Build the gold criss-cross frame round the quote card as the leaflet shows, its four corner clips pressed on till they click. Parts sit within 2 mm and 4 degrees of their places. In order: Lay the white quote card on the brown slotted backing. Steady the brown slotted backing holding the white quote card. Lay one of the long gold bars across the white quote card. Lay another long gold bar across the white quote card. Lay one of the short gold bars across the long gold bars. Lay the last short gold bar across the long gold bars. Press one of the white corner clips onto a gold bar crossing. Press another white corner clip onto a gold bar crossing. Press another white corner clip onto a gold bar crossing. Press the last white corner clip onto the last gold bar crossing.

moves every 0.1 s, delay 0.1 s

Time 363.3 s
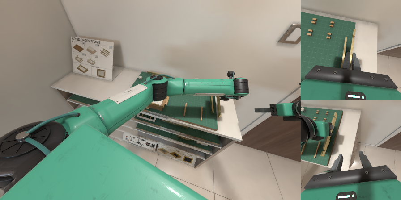C547 R634607328498581558600500503052e653582207 L609627373520580556594500467007e504583341

L499499499
hold
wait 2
L493497501500503500500
L485494503500506500500
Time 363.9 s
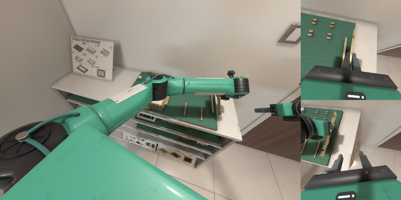C547 R633607328498581558600500503052e653582207 L608627373521580556594500465007e503583341

L471492509499512500500
L460492512499518500500
L453493514500521500500
L452495513500522500500
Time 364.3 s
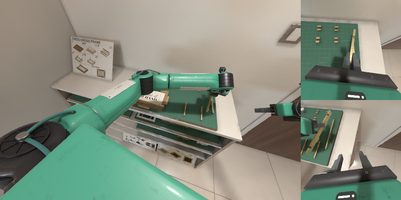C547 R633607328498581558600500503052e653582207 L594624377533580550584500445007e483584352

L452497513499522500500
L452498513499522500500
L450498513500523500500
L447499514500525499500
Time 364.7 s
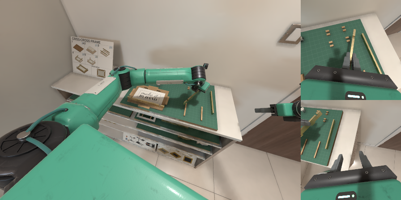C547 R634607328498581558600500503052e653582207 L574623382547580537562500421007e455584359

L446500513499525499500
L447500513499524500500
L449501513500522500500
L450502512500522500500
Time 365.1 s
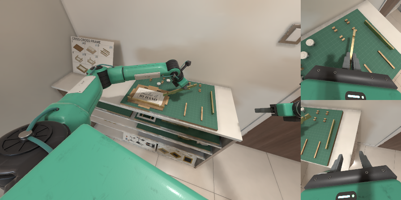C547 R634607328498581558600500503052e654582207 L553623388557580519532500405007e430583359

L448503513500523500500
L447503513500524500500
L447504512500524500500
L451506511500522500500
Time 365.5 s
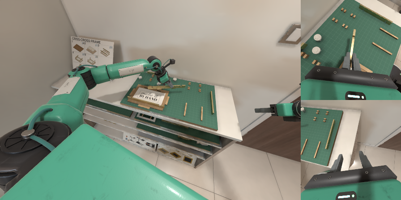C547 R634607328498581558600500503052e654582207 L531625393560580499498500400007e414583354

L456507510500520500500
L461509508500518500500
L468511507500514500500
L477513504500510500500
